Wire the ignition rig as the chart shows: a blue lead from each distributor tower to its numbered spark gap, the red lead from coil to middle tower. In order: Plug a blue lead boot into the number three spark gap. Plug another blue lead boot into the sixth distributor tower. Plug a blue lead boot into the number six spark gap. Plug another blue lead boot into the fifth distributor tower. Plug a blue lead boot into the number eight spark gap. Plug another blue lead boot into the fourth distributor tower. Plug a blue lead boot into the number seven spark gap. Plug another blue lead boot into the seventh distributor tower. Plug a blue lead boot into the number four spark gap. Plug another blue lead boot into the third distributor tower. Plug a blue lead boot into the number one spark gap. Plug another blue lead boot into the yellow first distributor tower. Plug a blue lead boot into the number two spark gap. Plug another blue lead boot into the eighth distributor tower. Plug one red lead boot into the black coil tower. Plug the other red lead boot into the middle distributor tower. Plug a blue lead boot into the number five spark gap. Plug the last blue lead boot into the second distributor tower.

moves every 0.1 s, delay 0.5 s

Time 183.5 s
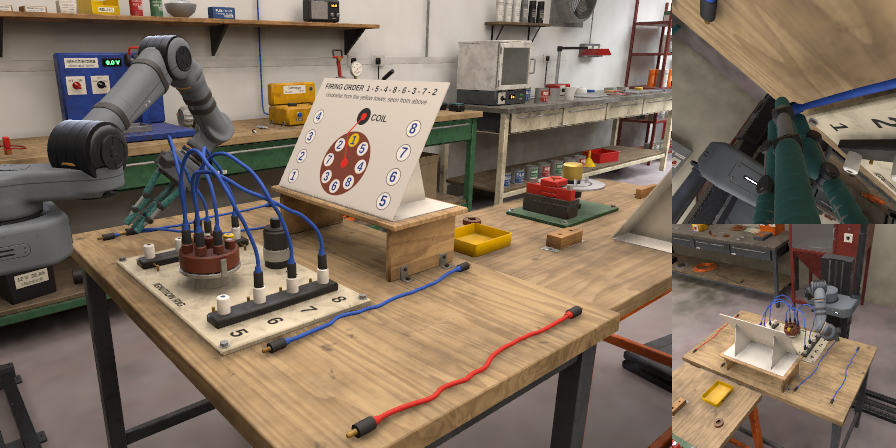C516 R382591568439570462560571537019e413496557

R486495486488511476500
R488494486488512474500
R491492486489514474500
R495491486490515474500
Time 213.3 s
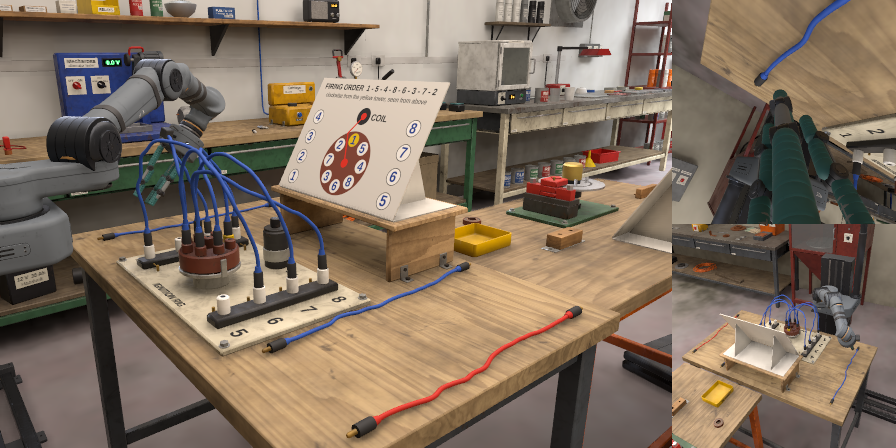C516 R377584603450575457567565535036e401509580

hold
hold
R495505495
R490510489499500500500
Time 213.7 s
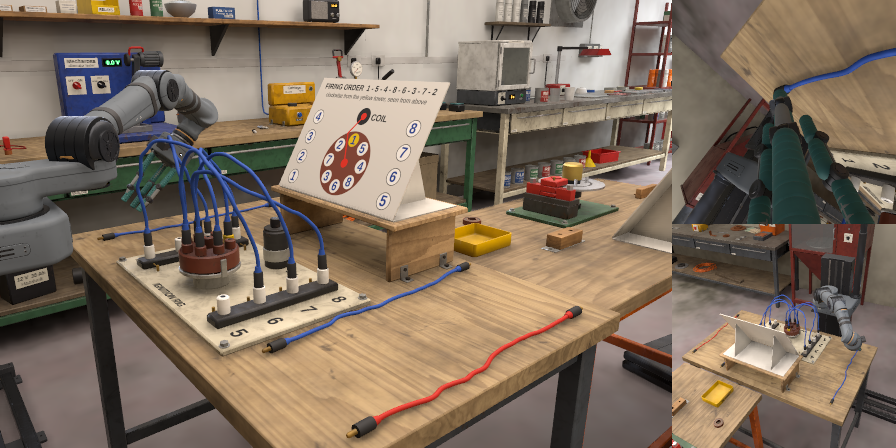C516 R368588606446572456554570547036e398514584

R486515484499500501500
R485519483499500501500
R485520483
R485518485499500500500
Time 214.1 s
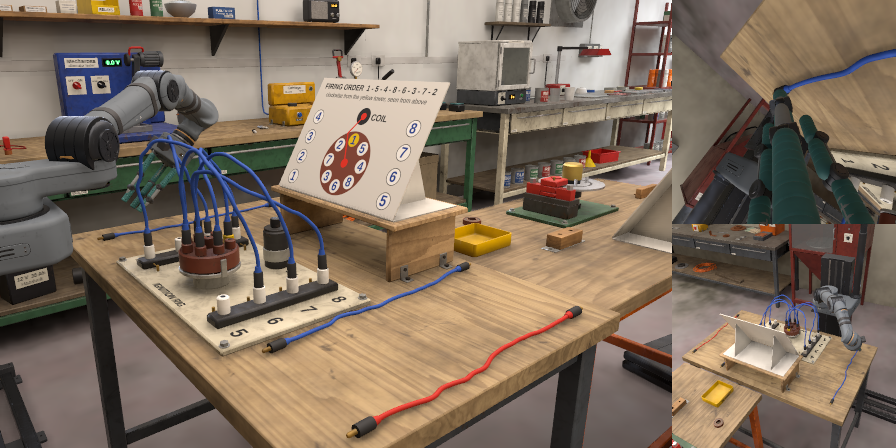C516 R369588606446571456554570547036e398514584

R487515488
R490512492
R494507495
R497504497500500500464
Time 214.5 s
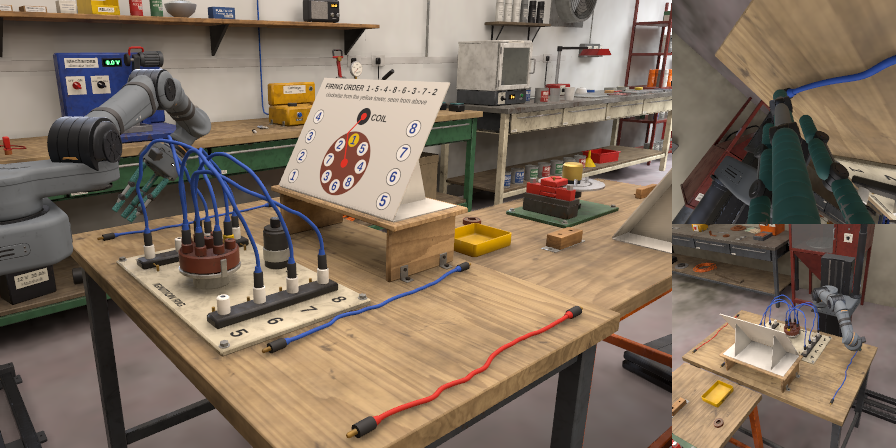C516 R363594600445570455553571546036e396514582

R499502499
R499502499
hold
hold
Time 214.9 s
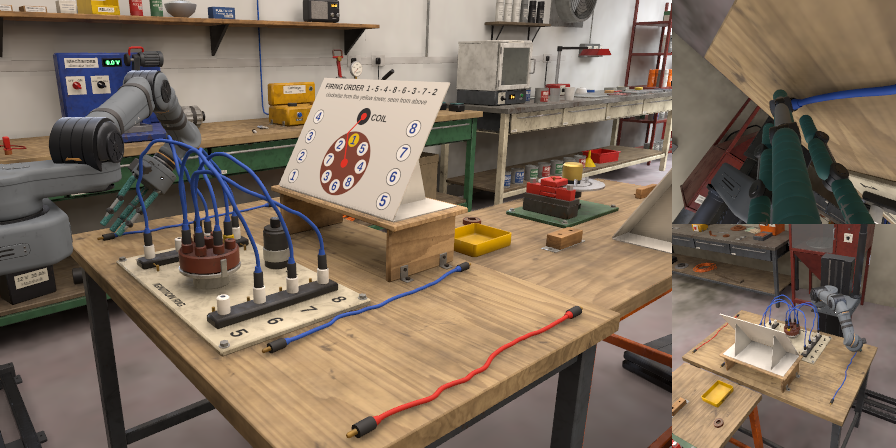C516 R357601594445570454553572545036e394514580

hold
hold
hold
R500499501
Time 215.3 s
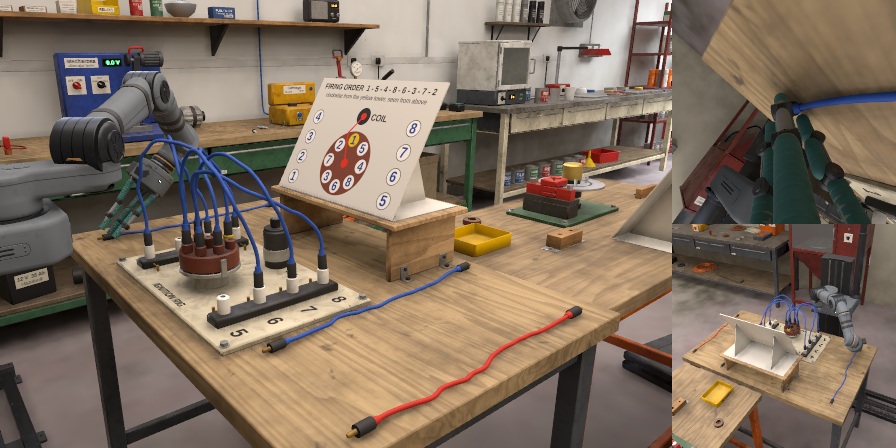C516 R356602593445570454553572545024e393515580

R500497501e501502496
R500494500e501500495
R500491499e500494497
R500487500
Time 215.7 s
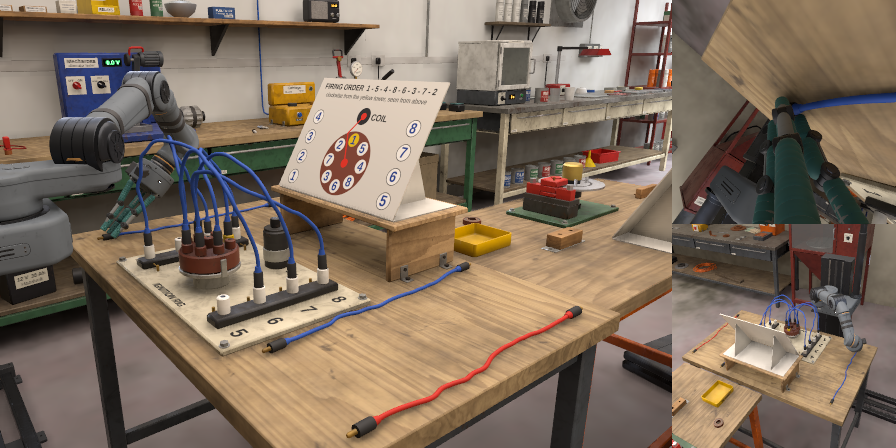C516 R356602593445570454553572545019e393515580

R499483500
R499482499
R500485499
R500488499
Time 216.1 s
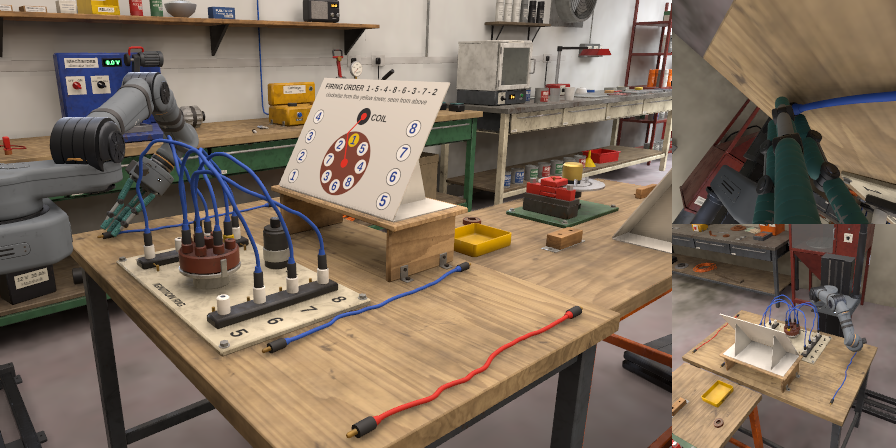C516 R356601593445570454554571545019e394515579

R500494500
hold
hold
R500500500
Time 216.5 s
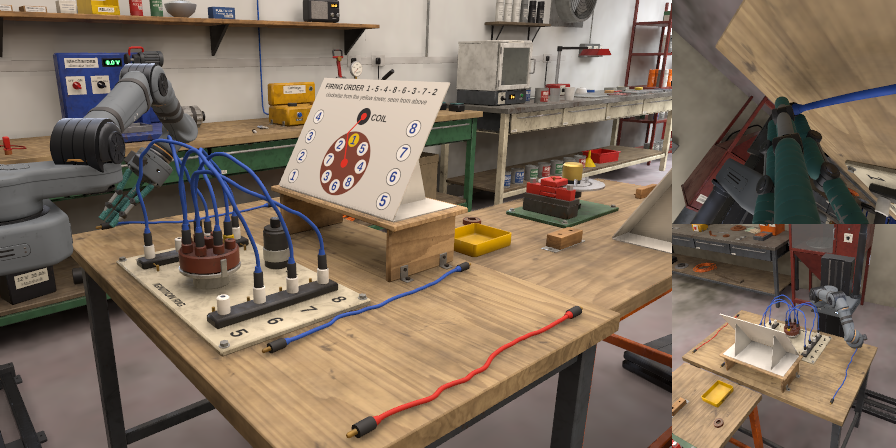C516 R356594593445570454554571545019e393510577

hold
hold
hold
hold
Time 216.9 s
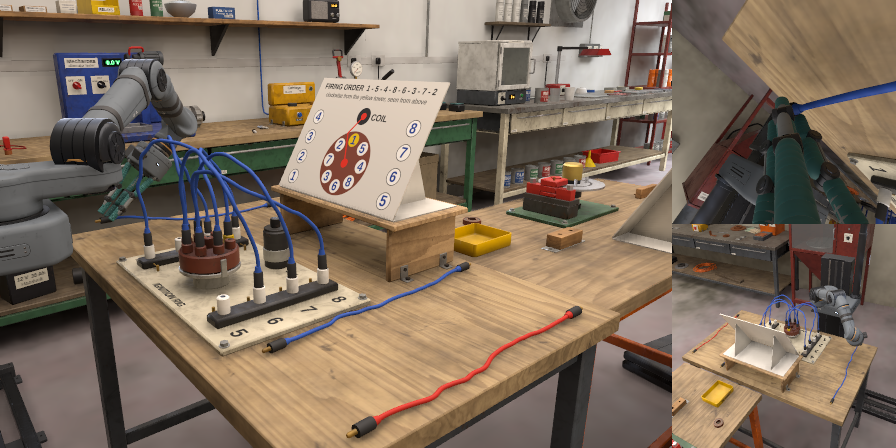C516 R356591593445570454553572545019e393508577

hold
hold
hold
hold
hold
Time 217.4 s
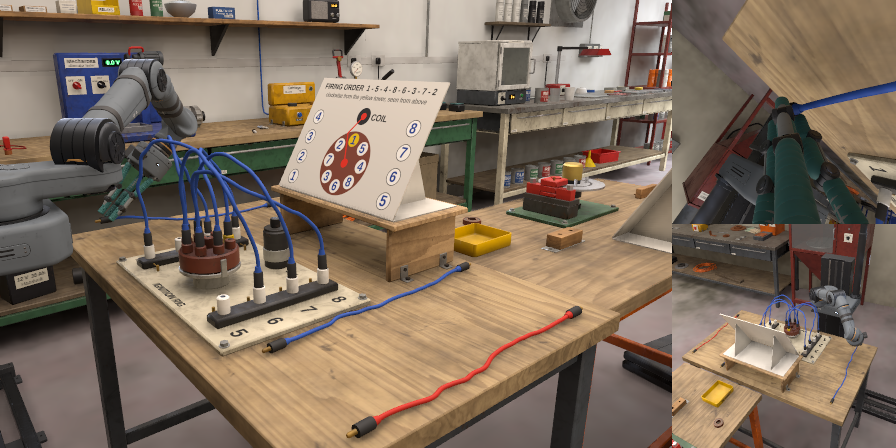C516 R356591593445570454553572545019e393508577

hold
hold
hold
hold
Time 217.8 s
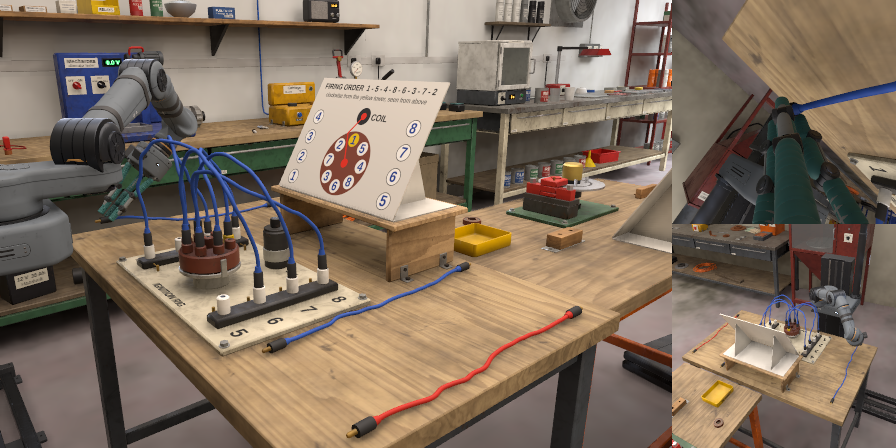C516 R356591593445570454553572545019e393508577

hold
hold
hold
hold
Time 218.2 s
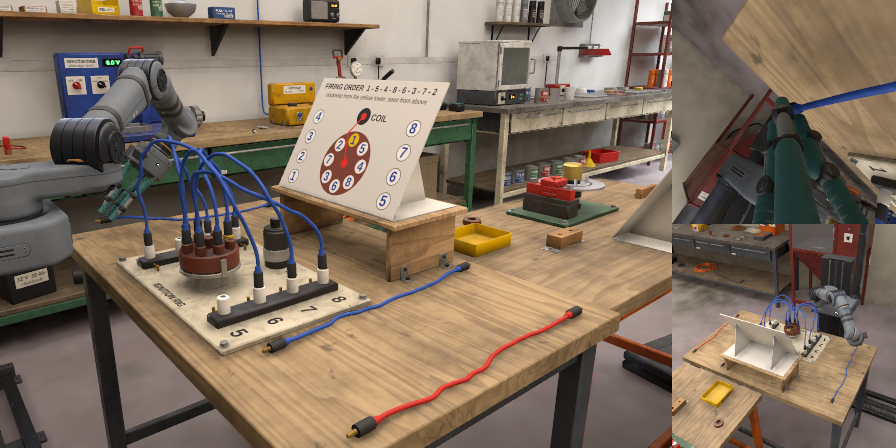C516 R356591593445570454553572545019e393508577

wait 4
R510497499496504493500
R521494497492508486500
R530492496489511480500
R535491495488514475500
R537491494488515472500
R537490492488515472500
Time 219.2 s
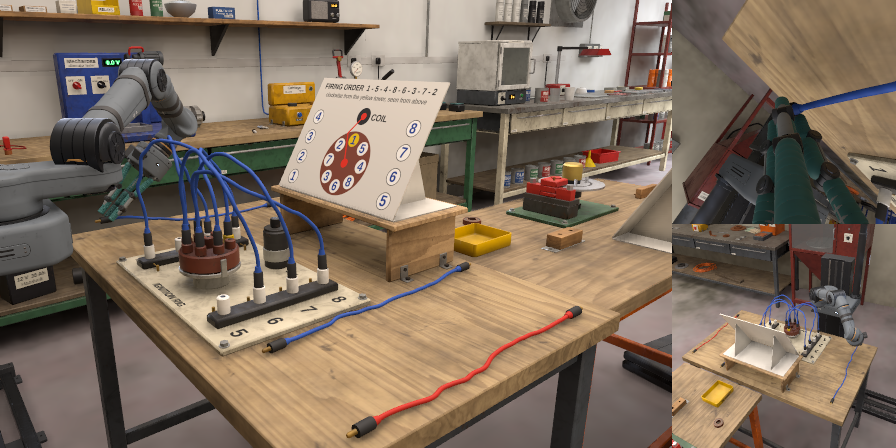C516 R357591593446570454555571544019e393508577

R536489491489516471500
R534489489491517471500
R531490485492516471500
R529489482493516471500
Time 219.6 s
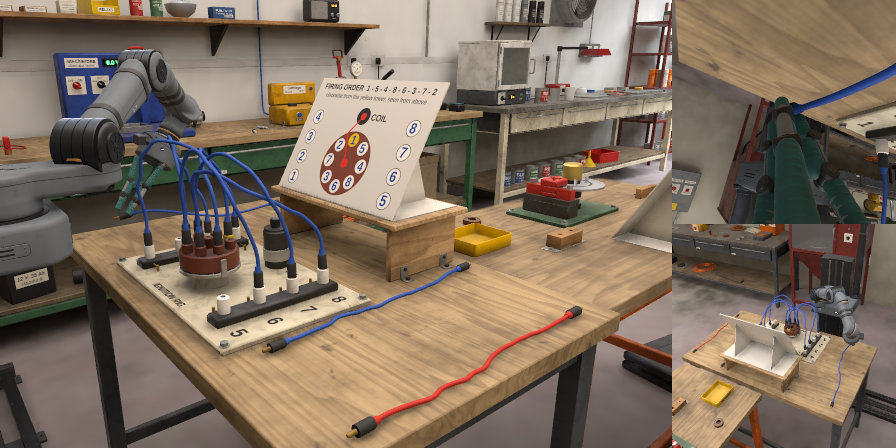C516 R371587592461578451582554521019e394503575

R527489479495517471500
R525489476496517470500
R522489472498517470500e494488482
R519488470499516470500e493488478
